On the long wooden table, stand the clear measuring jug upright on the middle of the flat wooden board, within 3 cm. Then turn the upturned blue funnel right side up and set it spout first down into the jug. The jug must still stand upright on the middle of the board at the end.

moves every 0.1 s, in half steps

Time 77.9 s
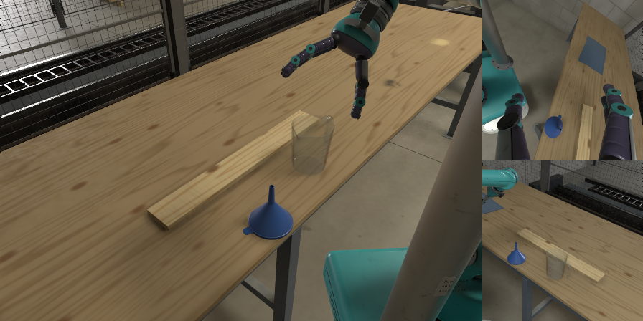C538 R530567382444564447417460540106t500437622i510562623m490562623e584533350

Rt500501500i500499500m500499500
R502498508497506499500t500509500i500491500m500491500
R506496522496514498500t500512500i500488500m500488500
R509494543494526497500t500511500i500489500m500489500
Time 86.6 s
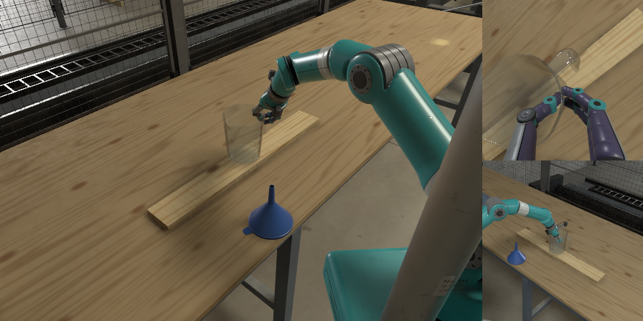C538 R512639478474585547596518520000t500494621i510504622m490506623e557568397

R500518500
R500512500
hold
hold
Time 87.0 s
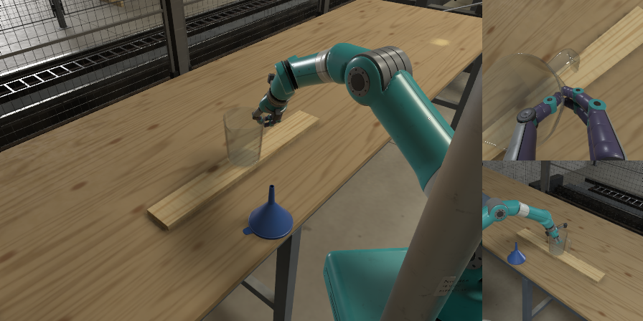C538 R512641478475585547596517520000t500494621i510504622m490506623e556569398

hold
R500502500
Ri500481490m500478487
hold
Rt500520488i500486493m500483491
Rt500507497i500495498m500494498
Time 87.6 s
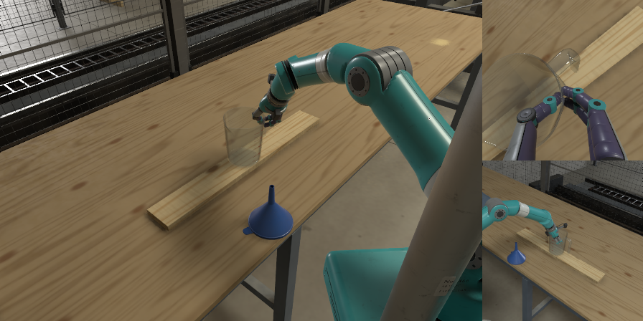C538 R512641478475585547596517520000t500494621i510505622m490506622e556569398

Rt500499500i500501500m500501500
Rt500498500i500502500m500502500
R500504500502500499500t500498499i500503500m500504500
Rt500497499i500504500m500505500
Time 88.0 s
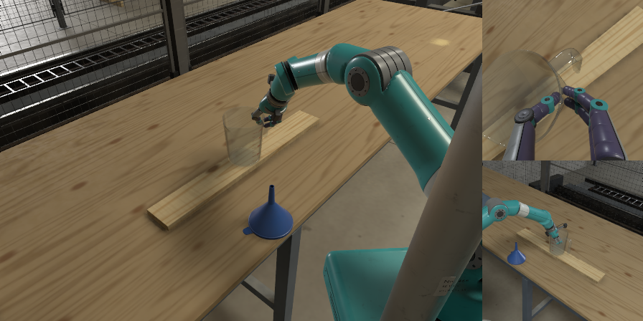C538 R512641478475585547596517520002t500491622i510507622m490508623e556569397

Rt500487500i500513500m500512500
R500498500t500478500i500518500m500517500
Rt500484501i500516501
Rt500492500
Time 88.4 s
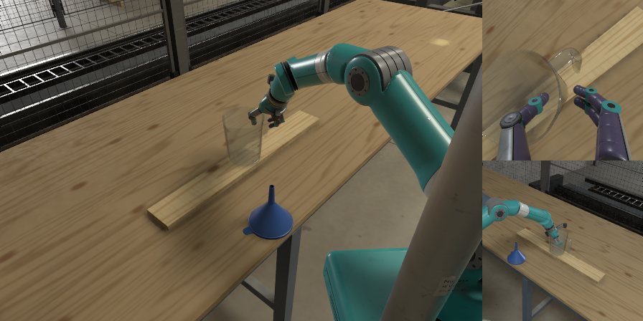C538 R512641478476584548597516520034t500474622i510522623m490522623e556569397

hold
R500492500i500502500
R502480496
R503466489498500501500
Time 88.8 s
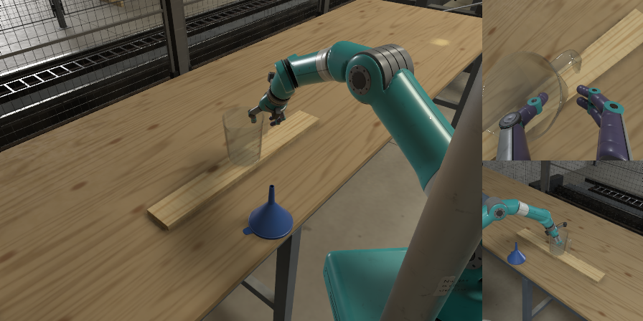C538 R512640478475584548596516520039t500473622i510526623m490526623e556568397

R502452480497498499500
R502454464498494497500
R502464443497488495500
R501478426496482493500
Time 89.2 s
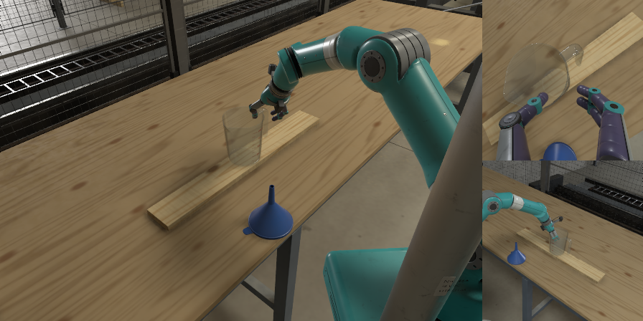C538 R513631470475585546596515524039t500473622i510526623m490526623e558560391

R502490411495478491500
R501500402494476490500
R501506398493474488500
R503510397489474485500
